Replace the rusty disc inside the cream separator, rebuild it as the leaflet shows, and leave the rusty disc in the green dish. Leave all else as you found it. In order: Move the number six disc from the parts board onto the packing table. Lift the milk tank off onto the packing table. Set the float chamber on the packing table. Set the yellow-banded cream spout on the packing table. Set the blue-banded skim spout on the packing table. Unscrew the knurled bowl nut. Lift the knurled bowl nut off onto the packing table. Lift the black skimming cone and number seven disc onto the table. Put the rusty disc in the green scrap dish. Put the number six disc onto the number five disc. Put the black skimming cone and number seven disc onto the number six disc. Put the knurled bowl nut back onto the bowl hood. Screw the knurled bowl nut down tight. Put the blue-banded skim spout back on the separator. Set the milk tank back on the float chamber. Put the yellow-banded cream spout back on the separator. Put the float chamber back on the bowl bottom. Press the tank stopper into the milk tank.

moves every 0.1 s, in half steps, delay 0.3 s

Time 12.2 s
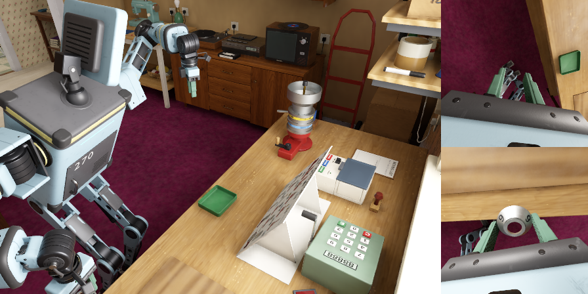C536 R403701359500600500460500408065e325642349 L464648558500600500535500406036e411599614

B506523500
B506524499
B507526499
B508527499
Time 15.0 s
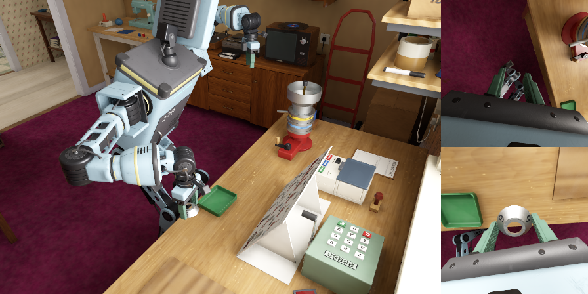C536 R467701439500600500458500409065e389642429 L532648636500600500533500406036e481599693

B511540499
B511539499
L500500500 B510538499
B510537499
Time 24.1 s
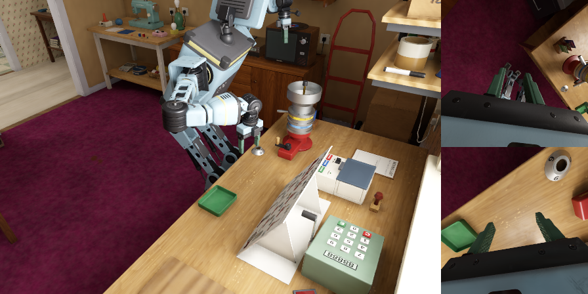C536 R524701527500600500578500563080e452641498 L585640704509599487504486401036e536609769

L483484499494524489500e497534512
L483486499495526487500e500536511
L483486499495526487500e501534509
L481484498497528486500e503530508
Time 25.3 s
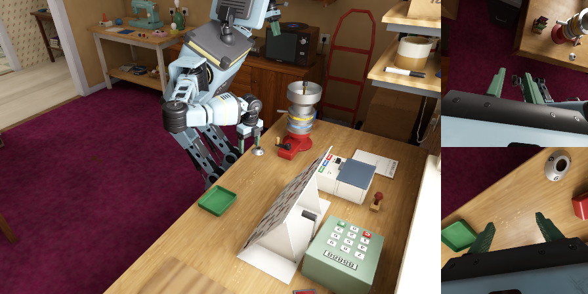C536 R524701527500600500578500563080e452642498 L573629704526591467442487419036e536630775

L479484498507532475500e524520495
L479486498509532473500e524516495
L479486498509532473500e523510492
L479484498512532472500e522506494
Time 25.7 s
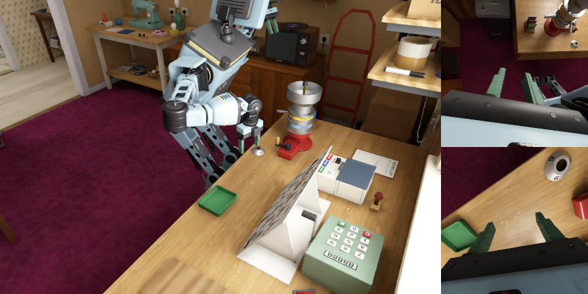C536 R524701527500600500578500563080e452641498 L569626703533586462423502436036e539635775

L479486498513532471500e523504492
L478486499513530471500e525502491
L480486500515528470500e524498491
L480486500518526469500e521492492
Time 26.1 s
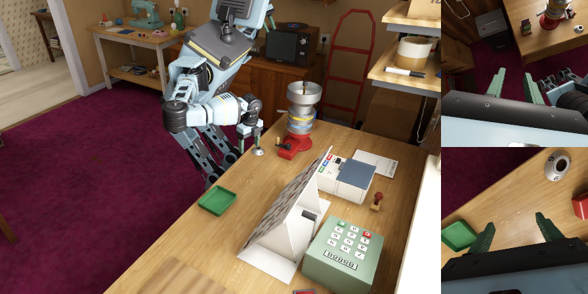C536 R524701527500600500578500563080e452641498 L564623702542581459413524458036e544638773

L480486500518526469500e518488493
L480486502520524469500e517488492
L485486500517520475500
L503480482500502500500e533472479
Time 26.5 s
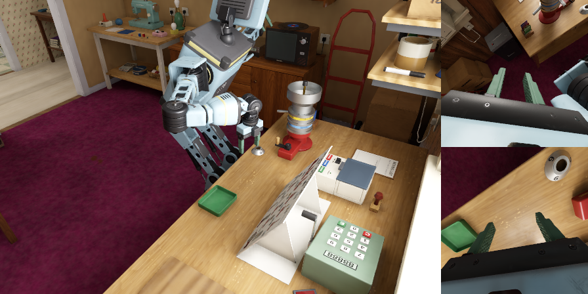C536 R524701527500600500578500563080e452642498 L559620702552575459415548481036e549637771

L526472461484482528500e547454468
L539470449478470545500e551448463
L543474445479466548500e548452460
L543482440482464547500
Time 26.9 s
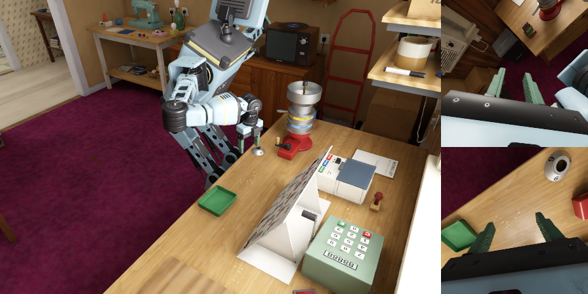C536 R524701527500600500578500563080e452641498 L558616700555573459418556489036e554633769

L543488440487460545500
L544494438491458542500
L543500436492458538500
L540506437496456535500
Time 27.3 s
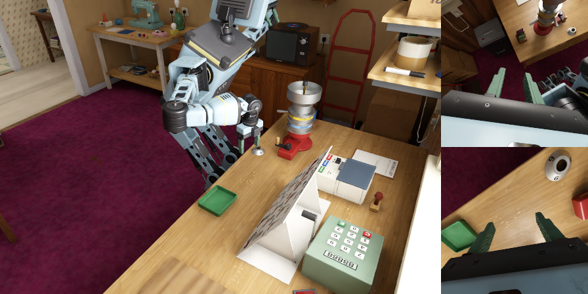C536 R524701527500600500578500563080e452642498 L568611688537584460410521461036e565622760

L539510439498456534500
L538514438502456531500
L535520439503456528500
L534524441504456526500
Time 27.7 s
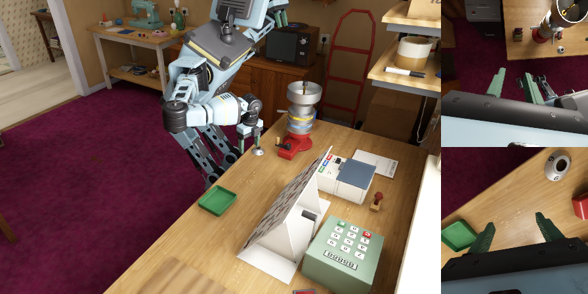C536 R524701527500600500578500563080e452641498 L577611674523591467426494433036e575615748

L533526444506458522500
L529528447507458518500
L526530450508460517500
L524530454509462515500
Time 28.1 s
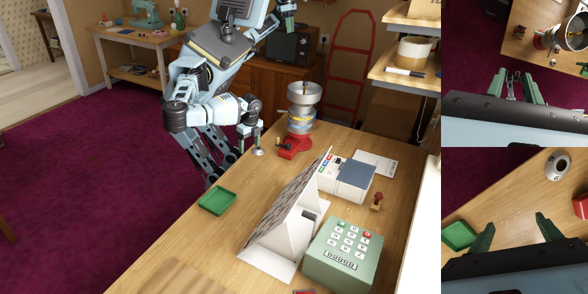C536 R524701527500600500578500563080e452641498 L585616661512596475455483412036e582611736

L523530457508464512500
L519530460507466509500
L518530464508468508500
L514530467508470508500
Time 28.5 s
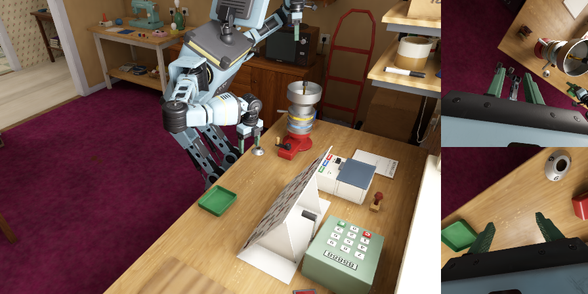C536 R524701527500600500578500563080e452641498 L591622650506599485485486402036e587609725

L513528471508474506500
L513524475507476503500
L511522479507478503500
L508520482506482502500
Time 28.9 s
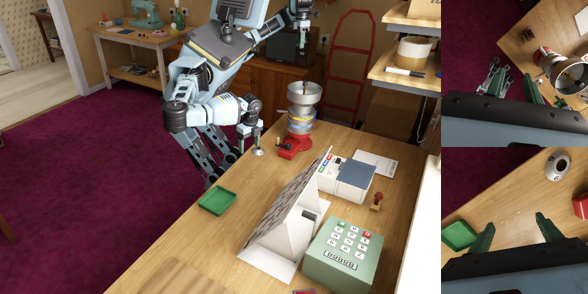C536 R524701527500600500578500563080e452641498 L595629642502600492509492401036e590608717

L507518483506484502500
L506514487504488502500
L504512491502490501500
L503508493503492499500
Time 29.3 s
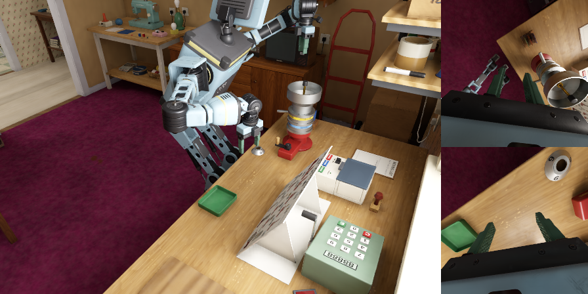C536 R524701527500600500578500563080e452641498 L597633638501600497524497403036e592608711

hold
L501502498
hold
hold
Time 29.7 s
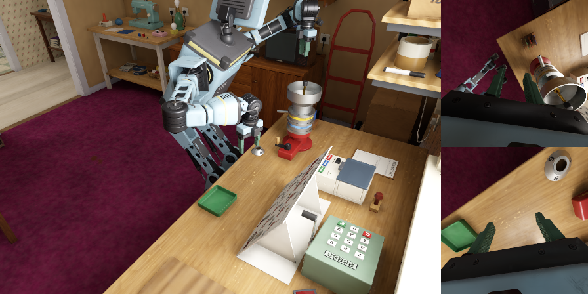C536 R524701527500600500578500563080e452641498 L598636636500600500531500405036e592608708

hold
L496486489
L491474475500498500500
L482476451
L474488428500498500500
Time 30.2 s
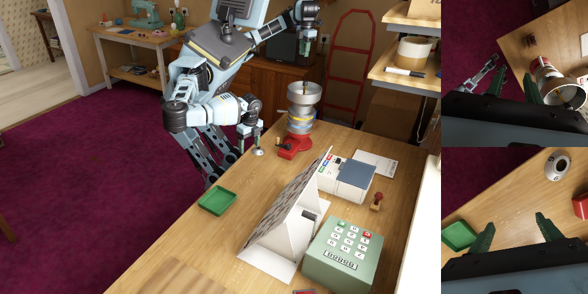C536 R524701527500600500578500563080e452641498 L598636636500600500531500405036e592608707

L469502415
L468512412500498500500
L470522413
L469528415500496500500e488500427
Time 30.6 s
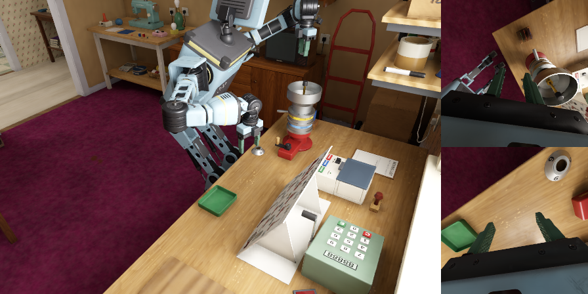C536 R524701527500600500578500563080e452641498 L593631623500600500533500405036e592605697

L472536423e487502434
L476540433498498499500e491510444
L484540456e498516464
R500500500 L492532477e500512485
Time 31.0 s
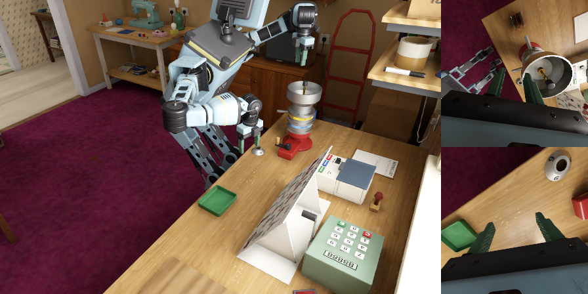C536 R524701527500600500578500563080e452642498 L587637605500600501535501406036e590604680

L497518492
hold
hold
hold
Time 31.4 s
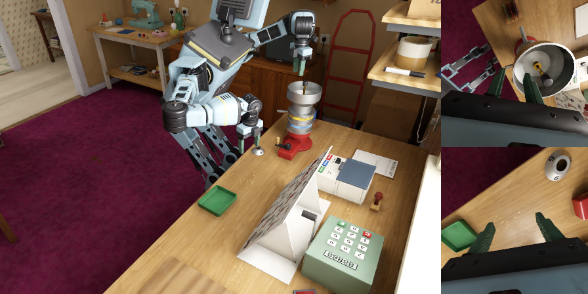C536 R524701527500600500578500563080e452642498 L584644596500600500535500406036e589606671

L496514498
L492530499
L494540499
L498540499
L498534499
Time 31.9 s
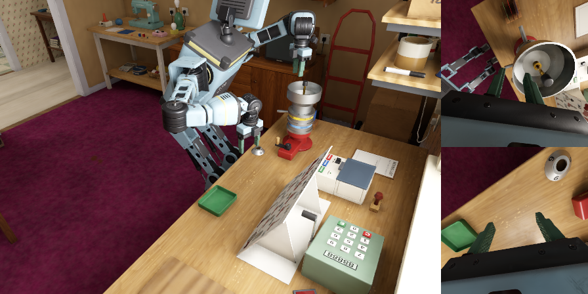C536 R524701527500600500578500563080e452642498 L584645596500600500535500406036e589607671

L498524499
L500524500
L500528500
L500524500
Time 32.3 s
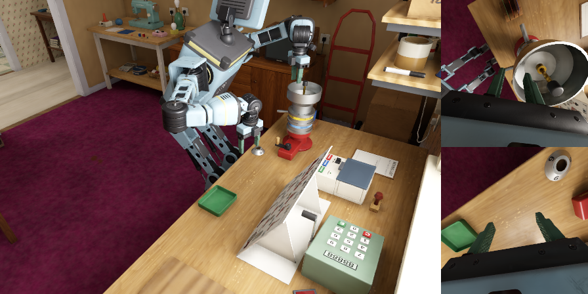C536 R524701527500600500578500563080e452642498 L583654596500600500535500406036e591611671

L500516500
hold
hold
L500500500500500500464
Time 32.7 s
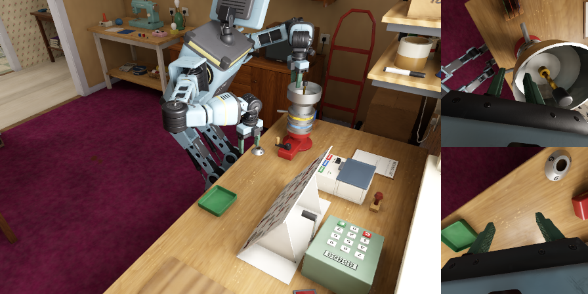C536 R524701527500600500578500563080e452642498 L583659596500600500535500406036e592614671

hold
hold
hold
hold
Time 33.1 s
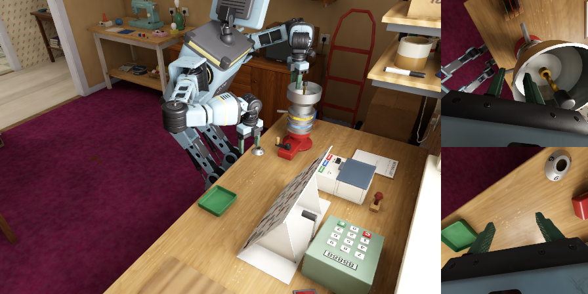C536 R524701527500600500578500563080e452642498 L583660596500600500535500406031e592614671

hold
hold
hold
R503476503500524500530 L502482501
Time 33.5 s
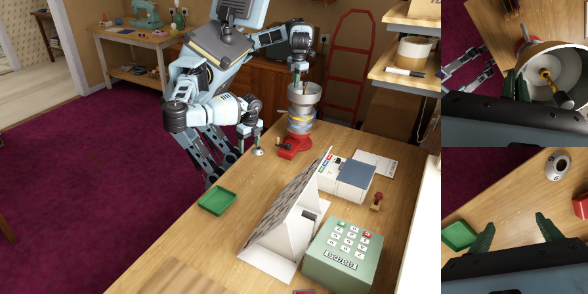C536 R524701527500600500578500563080e452642498 L583660596500600500536500407004e592614672

R509452508500552500500 L506464502
R526436520500576500500e532476496 L524452510
R539430530500592500500e555468498 L547450522
R551432537499600502500e572466498 L570460530496498500500
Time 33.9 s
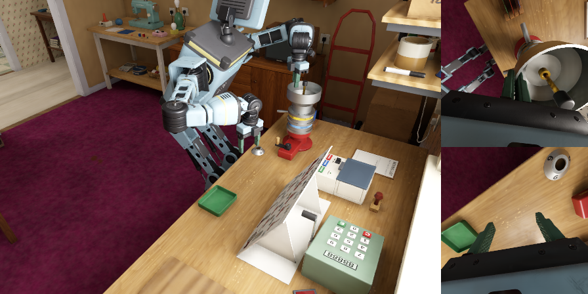C536 R524699527500600500582500557084e452641498 L583659596500600501535501406004e592614671

R557440544499600502500e580466506 L583474536
R563446547498598499500e583466510 L586490539
R564452549498598499500e582452518 L586502539
R567458553500600500500e579446523 L584514538499500497500
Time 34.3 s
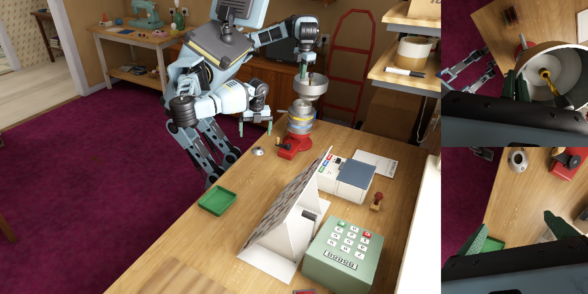C536 R532684533500600500600500496110e463635498 L592650600499600500535501406004e592611675

R568460553500604500500e579450529 L584526538
R572462555500606500500e582454537 L580540537
R576468557498606499500e585458545 L576556535
R579470560498608499500e581460550 L570564530
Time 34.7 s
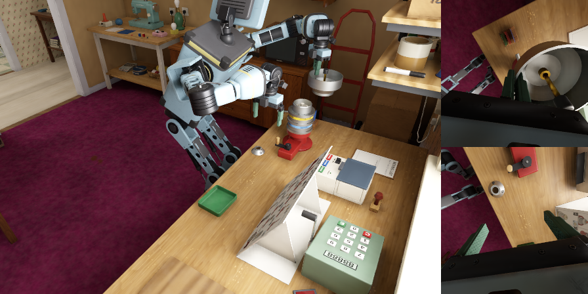C536 R546674544500600500571500429110e481625502 L611650609499600501536501407004e594614682

R579474560501608498500e578466555 L561576526
R579478560499608497500e572468559 L549584523
R581482561498608499500e576476567 L541588520
R581492561500608500500 L533592514
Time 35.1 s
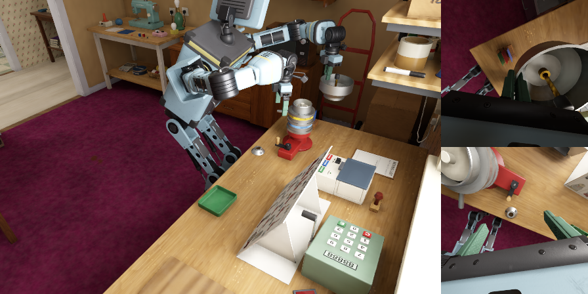C536 R562666557499600500498500400110e499616512 L627662617499600501536501407004e597621686

R577504559501606498500 L526596511e508548508
R564514549499592497500 L520598509e506542502
R540524533498568499500 L515598506e504546502
R520524515501542498500 L509592504e502544501
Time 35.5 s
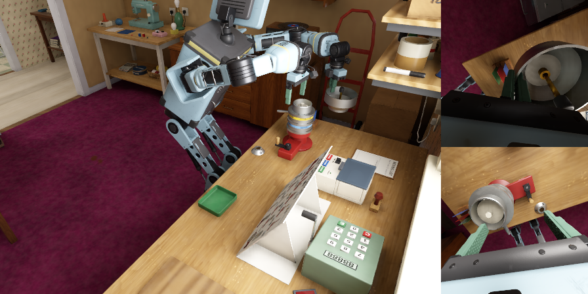C536 R579663571499600500426500432110e516611526 L637682621500600501536501407004e599631688

R506518502501518498500 L502586501e501544498
L501562498e501532498
L498546499e500524500
L500528500497502501522
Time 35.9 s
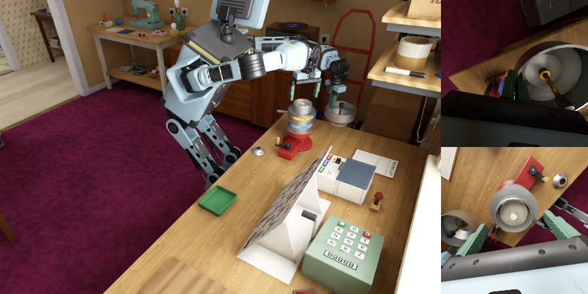C536 R589667578499600500402499479110e524611536 L640705623499600501536501407004e600641687

L501510498
L498506499498500499500
hold
hold
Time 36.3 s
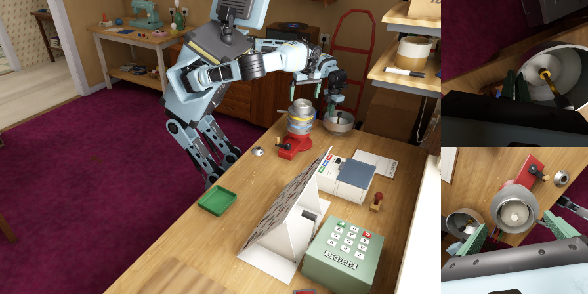C536 R589667578500600500402500481110e524611536 L641715623500600500536501407012e600647686

hold
R499520506
R501538509
R499536506
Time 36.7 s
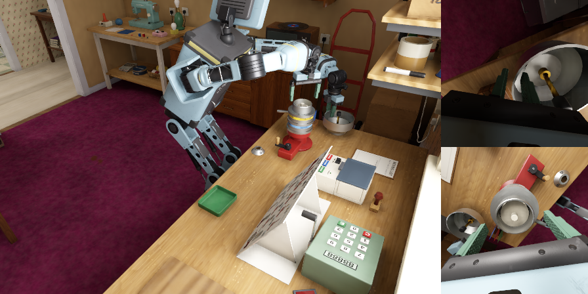C536 R589667578500600500402500481110e524611536 L641716623500600500536500407026e600647687

R499522502
R500524500
R500528500
R500524500
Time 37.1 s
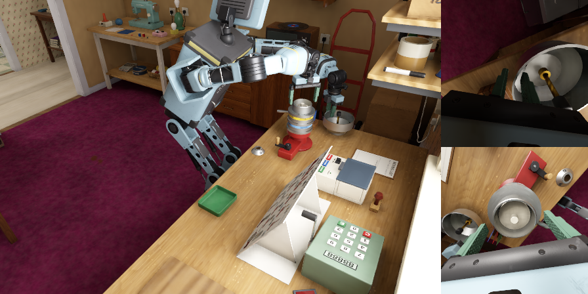C536 R589673580500600500402500481110e525613535 L641716623500600500536500407026e600647687

R500516500
R500508500
hold
hold
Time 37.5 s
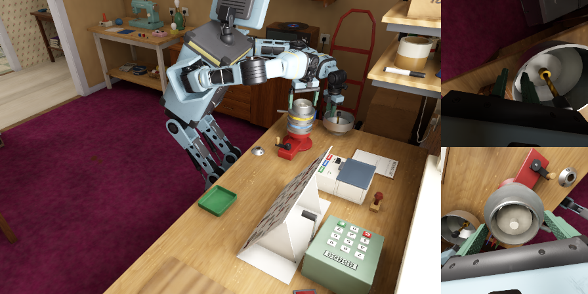C536 R589678580500600500402500481110e526616535 L641716623500600500536500407026e600647687

R500500500500500500462
hold
hold
hold
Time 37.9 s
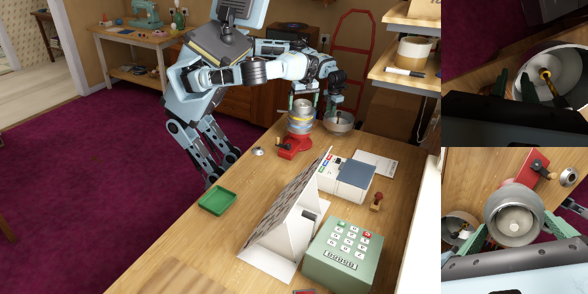C536 R589679580500600500402500481110e526617535 L641716623500600500536500407026e600647687

hold
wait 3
R499476497
R495454491
R483442473e472466484
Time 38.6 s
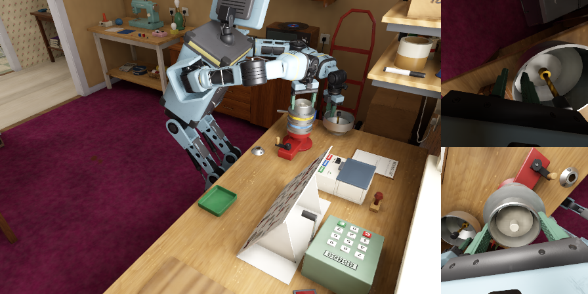C536 R589679580500600500402501481088e526617535 L641716623500600500536500407026e600647687

R467446449
R453462427
R446486414
R443506410e432508436
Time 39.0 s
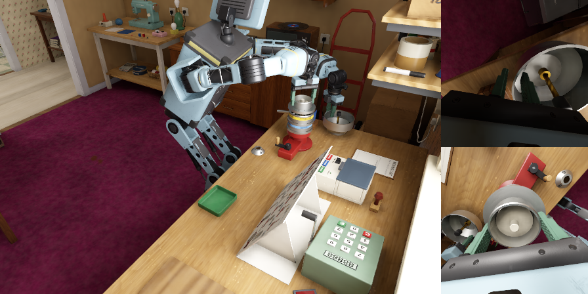C536 R588672577500600500402500481088e523613533 L641716623500600500536500407026e600647687

R445520411e429510441
R446532414
R447542416
R449552421
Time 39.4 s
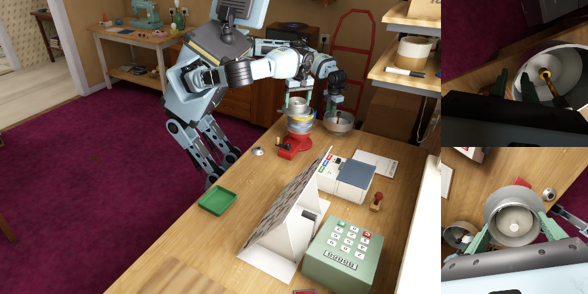C536 R577668559501600500402501481088e509612520 L641716623500600500536500407026e600647687

R451560427
R455570433e446538468
R461578438e454532476
R466584446
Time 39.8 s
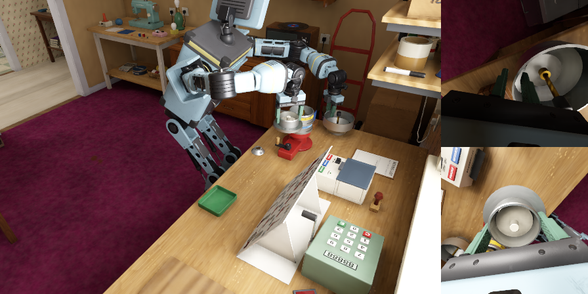C536 R566677541501600500402501481088e494618508 L641716623500600500536500407026e600647687

R470590454
R476596464
R481598472e496542494
R488592482e505534498
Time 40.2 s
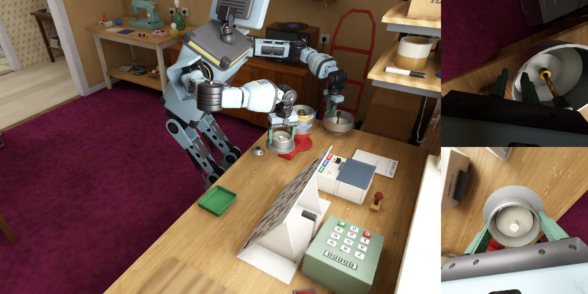C536 R557694527501600500402501481088e484626502 L641716623500600500536500407026e600647687

R493580491500500500500e511530500
R497558497e514524502
R500538500500500500515e510516502
R500518500
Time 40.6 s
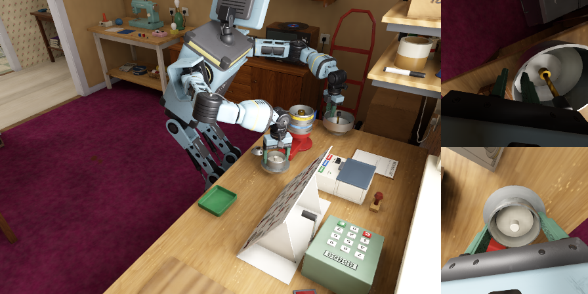C536 R553716520500600500402500481088e482635501 L641716623500600500536500407026e600647687

hold
hold
hold
hold
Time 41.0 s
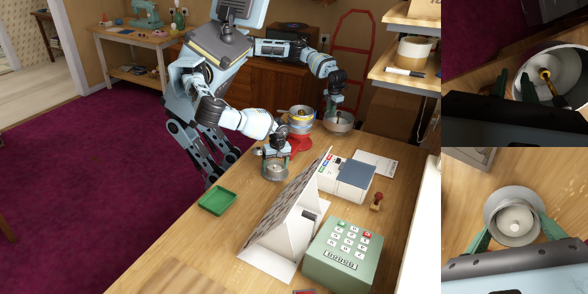C536 R553725520501600500402501481088e484639501 L641715623500600499536499407026e600647687

hold
hold
hold
hold
